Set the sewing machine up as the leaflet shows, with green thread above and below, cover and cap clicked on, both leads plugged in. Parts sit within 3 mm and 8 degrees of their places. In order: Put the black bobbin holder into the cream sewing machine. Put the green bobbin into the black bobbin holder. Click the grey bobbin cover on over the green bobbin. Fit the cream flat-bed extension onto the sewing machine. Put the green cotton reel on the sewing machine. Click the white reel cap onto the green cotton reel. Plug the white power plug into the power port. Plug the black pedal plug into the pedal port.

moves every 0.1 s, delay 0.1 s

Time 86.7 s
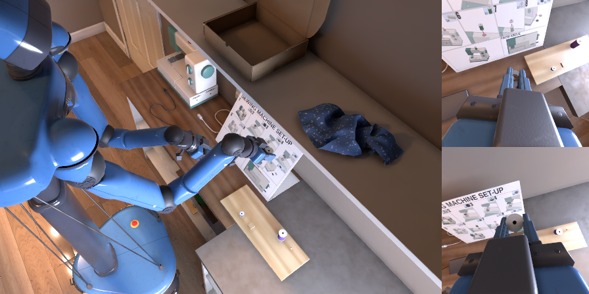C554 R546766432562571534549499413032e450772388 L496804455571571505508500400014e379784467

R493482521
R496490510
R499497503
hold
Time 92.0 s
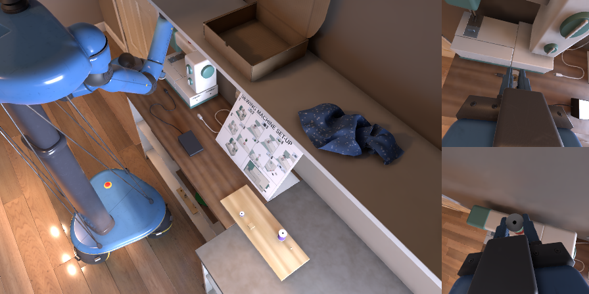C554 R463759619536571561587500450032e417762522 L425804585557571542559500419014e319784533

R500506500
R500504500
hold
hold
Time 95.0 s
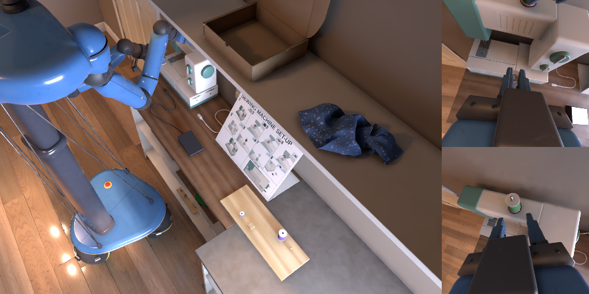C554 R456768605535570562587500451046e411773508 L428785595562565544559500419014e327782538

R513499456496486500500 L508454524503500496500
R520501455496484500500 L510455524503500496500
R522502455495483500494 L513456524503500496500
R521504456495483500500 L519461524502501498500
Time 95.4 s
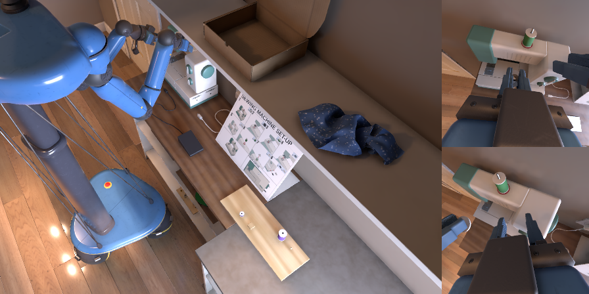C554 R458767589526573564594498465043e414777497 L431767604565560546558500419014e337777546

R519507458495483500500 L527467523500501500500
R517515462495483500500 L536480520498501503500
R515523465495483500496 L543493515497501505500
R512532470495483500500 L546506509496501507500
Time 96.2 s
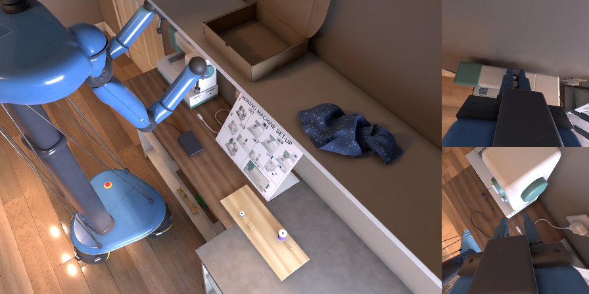C554 R472788557492581558598497519035e419780483 L462755619560569540556500417014e366754561

R498550492497488499500
R498550492496488500500
R498550492496488500497
R499549492497489499500
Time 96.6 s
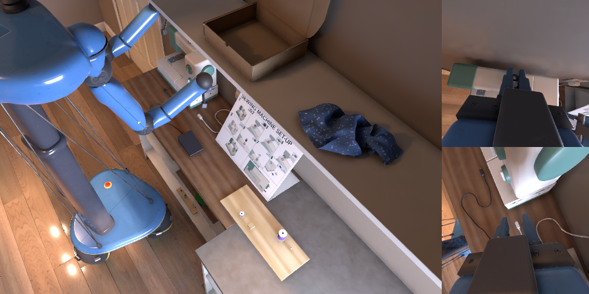C554 R471811553481584551592498538032e417781481 L464757619559571540556500417014e368752561

R500546492497490499500
R500537493497491499500
R499526495498493499500
R499513498
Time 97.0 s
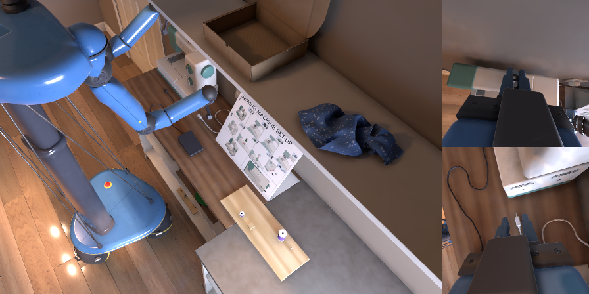C554 R471829550474586544586500551029e419780482 L465757619559571540556500417014e368752561

R499504499
hold
R500499500
hold
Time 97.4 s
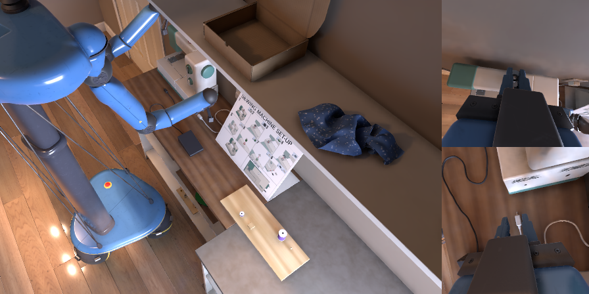C554 R471835549473587542583500555029e419780482 L464757619559571540556500417014e368752561

L500500500
hold
R501499500
hold
hold
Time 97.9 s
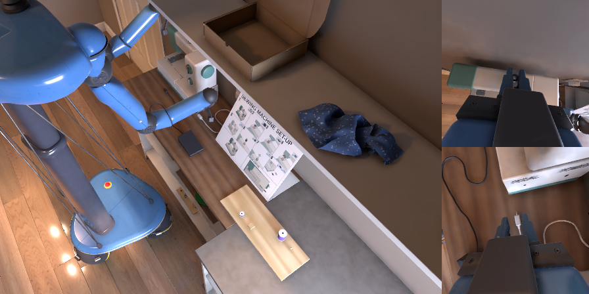C554 R471834549473587542584500555029e419780482 L464757619559571540556500417014e368752561

hold
L499506500499500500500
L499512499
L499513499
L500510500
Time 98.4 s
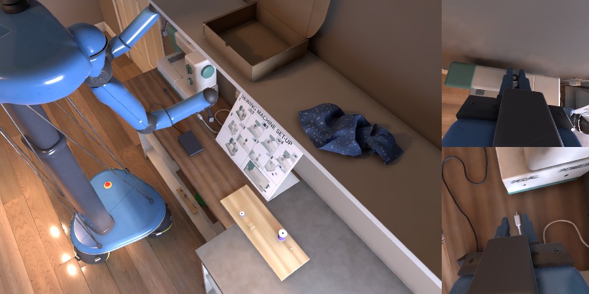C554 R471834549473587542584500555029e419780482 L464760619559571539556500417014e367753561

L500505500
hold
hold
hold
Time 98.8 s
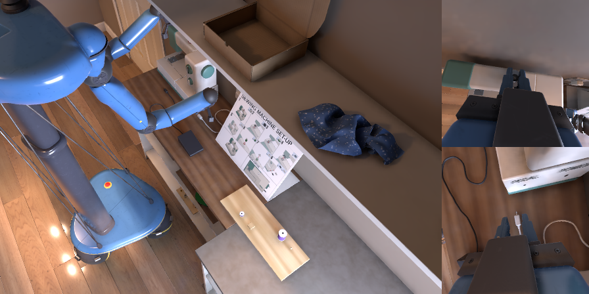C554 R471834549473587542584500555029e419780482 L464762619559571539556500417014e366754561

L500503500
L500506500
L500507500
L500507500
L500510500
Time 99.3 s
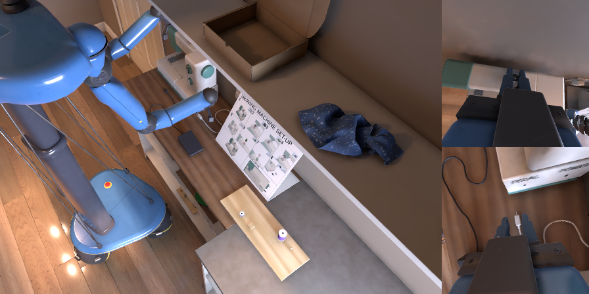C554 R471834549473587542584500555029e419780482 L464764619559571539556500417014e366755560

L500513500
L500513500
L500512500
L500509500
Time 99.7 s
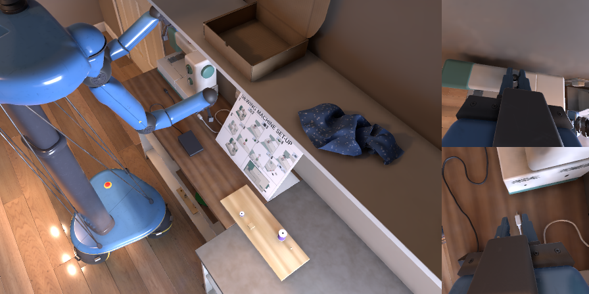C554 R471834549473587542584499555029e419780482 L464764619560569540556500417014e365755560

L500504500
L500500500
R500500500 L500497500
L500496500
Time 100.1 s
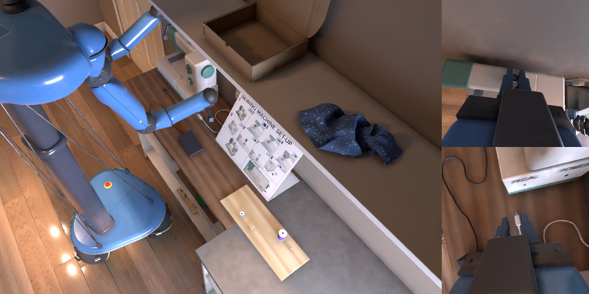C554 R471834549473587542584500555029e419780482 L464764619559571539556500417014e366755560

hold
hold
L500498500
L500499500501501500514
hold
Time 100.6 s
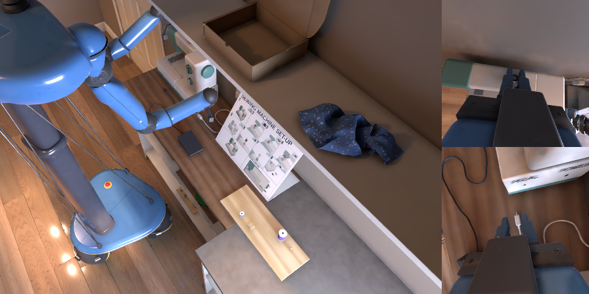C554 R471834549473587542584500555029e419780482 L464764619558571539556500417014e366755561

L500500500
hold
L500500500500500500500
hold
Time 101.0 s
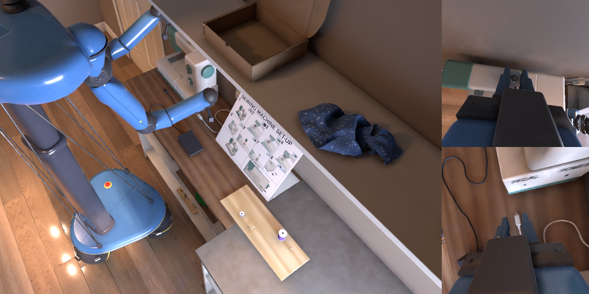C554 R471834549473587542584500555029e419780482 L464764619559571539555500417028e366755561

hold
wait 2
R501509500500499500500 L494492495
R502518500500498500500 L488484490
R502520499 L482484487
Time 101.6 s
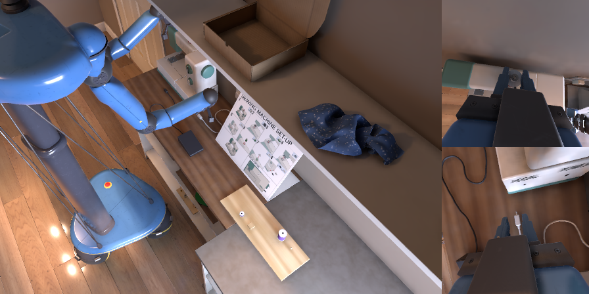C554 R471836549473587542583500555029e420780482 L463763618559571539555500417028e365755560

R502519499 L477487484
R501517500500500500500 L472490483
R499514500 L469493484500500500506
R499508500 L464496488
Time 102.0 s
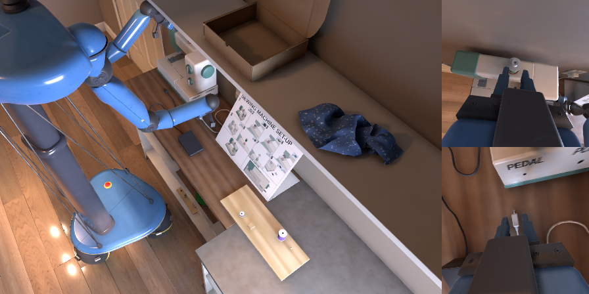C554 R472845549472586541582500557029e422779483 L454757611559571539555500417028e361760557

L459498492500499500513
L455500496
L454501498499500500506
L455500499
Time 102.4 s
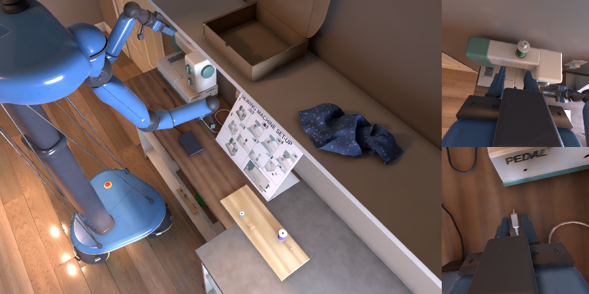C554 R472847549472587541582500557029e422779484 L436755607559570540556500417041e351768554

L458500499500500501503
L466501499
L476501498
L487500499
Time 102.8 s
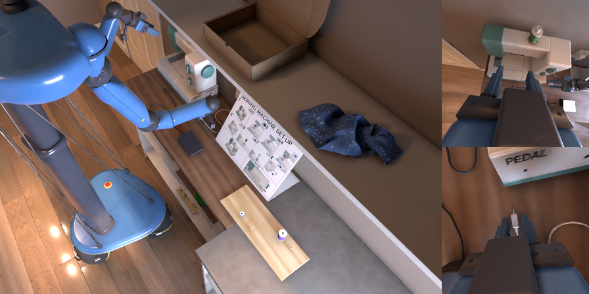C554 R472847549472587541582500557029e422779484 L419755606559571539555500417050e341774553

L496500500
hold
hold
R500500500500500500471
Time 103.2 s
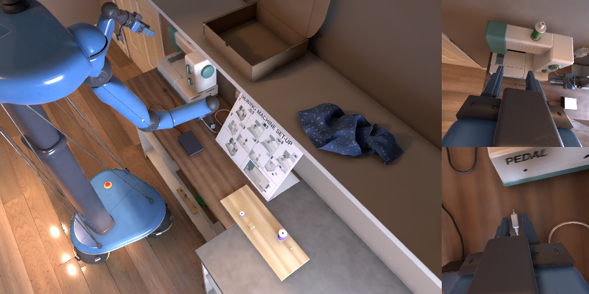C554 R472847549472587541582500557029e422779484 L415756606559571539555500417050e339775552

hold
hold
hold
hold
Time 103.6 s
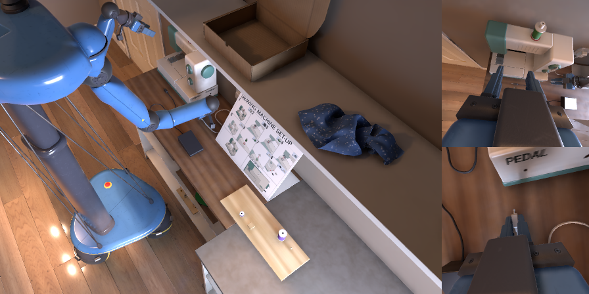C554 R472847549472587541582500557013e422779484 L415756606559571539556500417050e339775552

hold
R500498500
R500489500
R502480502
R507478510
